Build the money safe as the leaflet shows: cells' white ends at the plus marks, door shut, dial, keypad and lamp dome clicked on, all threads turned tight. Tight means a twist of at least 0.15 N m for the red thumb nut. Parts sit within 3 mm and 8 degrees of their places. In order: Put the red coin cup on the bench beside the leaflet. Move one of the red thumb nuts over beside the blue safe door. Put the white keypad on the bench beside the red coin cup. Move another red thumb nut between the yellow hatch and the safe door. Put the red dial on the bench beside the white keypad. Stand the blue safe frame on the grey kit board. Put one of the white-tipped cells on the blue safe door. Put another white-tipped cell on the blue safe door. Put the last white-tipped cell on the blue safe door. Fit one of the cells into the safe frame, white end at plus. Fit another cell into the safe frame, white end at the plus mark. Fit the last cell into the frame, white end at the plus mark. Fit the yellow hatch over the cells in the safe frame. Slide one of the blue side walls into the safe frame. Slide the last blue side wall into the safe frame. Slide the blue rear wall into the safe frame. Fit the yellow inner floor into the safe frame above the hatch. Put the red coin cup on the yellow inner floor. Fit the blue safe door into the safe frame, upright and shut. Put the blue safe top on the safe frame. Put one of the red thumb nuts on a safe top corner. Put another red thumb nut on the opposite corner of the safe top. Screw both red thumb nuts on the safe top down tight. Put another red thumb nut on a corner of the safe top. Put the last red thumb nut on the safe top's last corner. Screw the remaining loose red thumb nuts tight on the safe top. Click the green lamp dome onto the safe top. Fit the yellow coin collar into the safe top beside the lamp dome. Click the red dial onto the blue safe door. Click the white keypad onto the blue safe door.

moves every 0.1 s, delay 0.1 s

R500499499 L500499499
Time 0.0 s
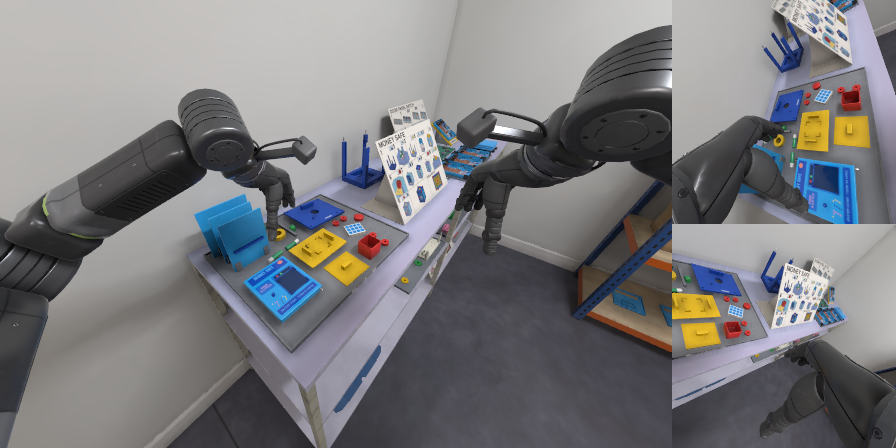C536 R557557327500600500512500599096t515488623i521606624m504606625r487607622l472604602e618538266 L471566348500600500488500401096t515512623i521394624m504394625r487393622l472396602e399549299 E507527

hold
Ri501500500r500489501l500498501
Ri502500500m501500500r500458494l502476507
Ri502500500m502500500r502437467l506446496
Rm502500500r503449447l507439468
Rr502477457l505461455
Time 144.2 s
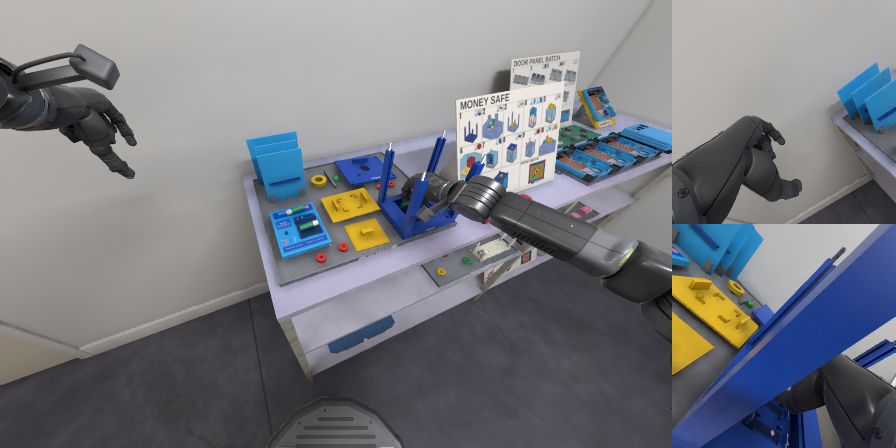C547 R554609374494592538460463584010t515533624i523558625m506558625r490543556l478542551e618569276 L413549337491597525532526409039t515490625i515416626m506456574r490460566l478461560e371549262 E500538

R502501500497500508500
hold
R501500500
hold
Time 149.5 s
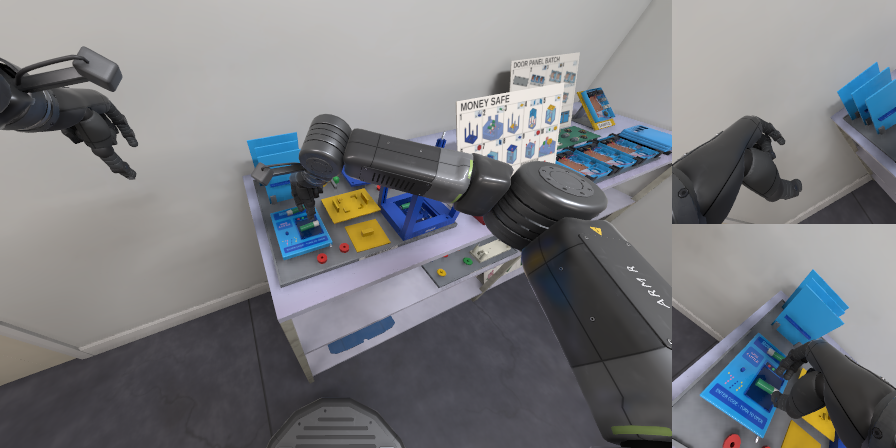C546 R483595350504600494454507589024t515527624i523566626m506567625r490540566l479539560e568552307 L414550337492597525532526409039t515490625i515416626m506456574r490460566l478461560e371549262 E500538

hold
hold
hold
hold
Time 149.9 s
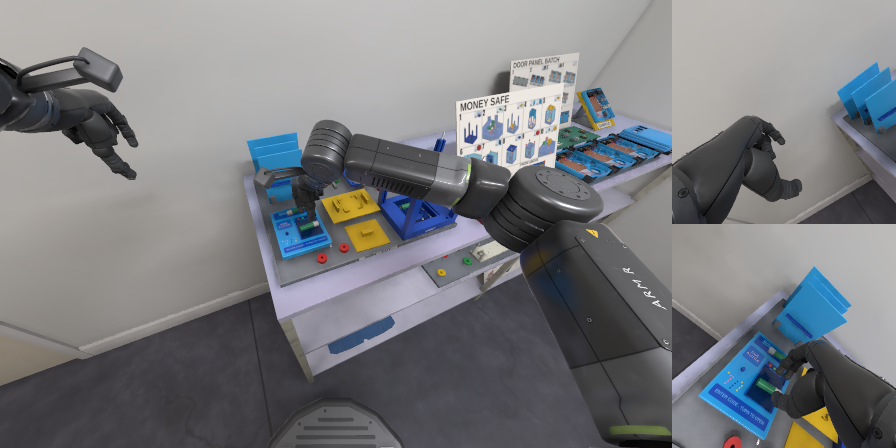C546 R483596351503600494454507589024t515527624i523566626m506567625r490540566l479539560e569553307 L414550337492597525532526409039t515490625i515416626m506456574r490460566l478461560e371549262 E500538

hold
hold
R502498499
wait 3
R501511498
R501522498
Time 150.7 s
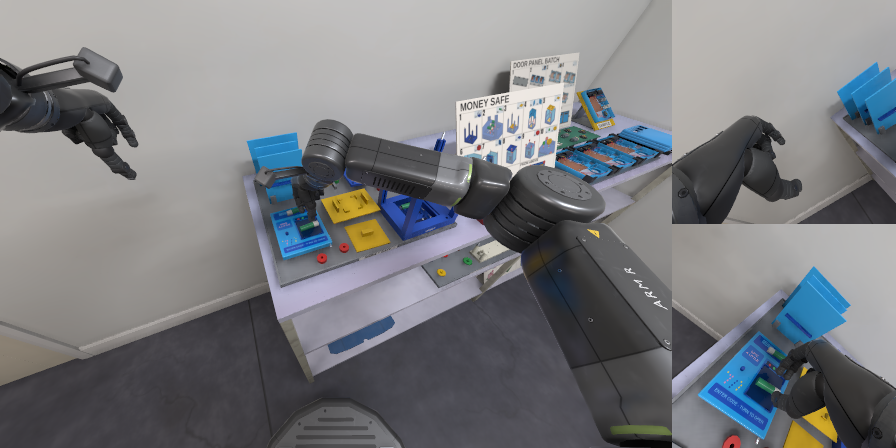C546 R484596351503600494454507589024t515527624i523566626m506567625r490540566l479539560e569553307 L414550337492597525532526409039t515490625i515416626m506456574r490460566l478461560e371549262 E500538

R502527498500501499500
R501520499
R501512499
hold
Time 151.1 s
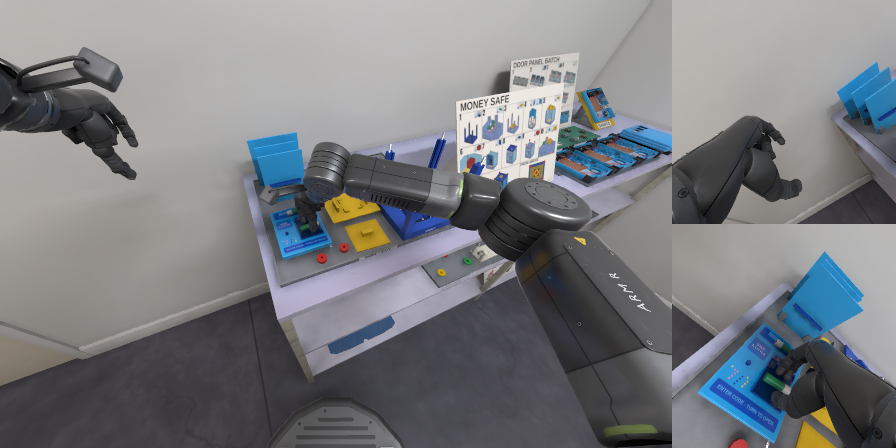C546 R484605350504600494455507589024t515527624i523566626m506567625r490540566l479539560e569558306 L414550337492597525532526409039t515490625i515416626m506456574r490460566l478461560e371549262 E500538

hold
Rt500503500i500496500m500497500
Rt500505500i500494500m500495500
Ri500494500m500495500
Rt500504500i500494500m500495500
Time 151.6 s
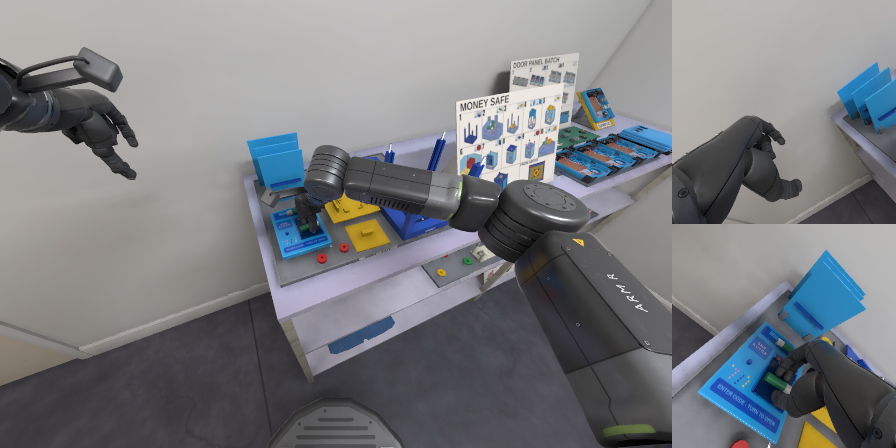C546 R484606350504600494455507589019t515530624i523563626m506564625r490540566l479539560e569559306 L414550337492597525532526409039t515490625i515416626m506456574r490460566l478461560e371549262 E500538

Rt500504500i500494500m500495500
Rt500504500i500493499m500495500
Rt500499500i500499499
Rt501505499i500497499m500498499
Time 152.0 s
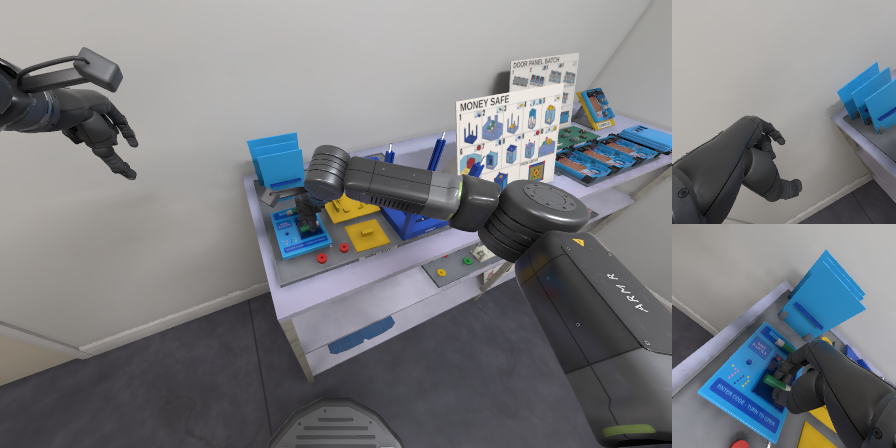C546 R484606350504600494455507589011t514532625i524557626m506559626r490540566l479539560e569559306 L414550337492597525532526409039t515490625i515416626m506456574r490460566l478461560e371549262 E500538

Rt502510497i499496499m500497498r500500498l500500498
Rt502512497i499495499r500500497l501500497
Rt501512497i499494498m499496498r500500497
Rm499495498r500500497l501501497
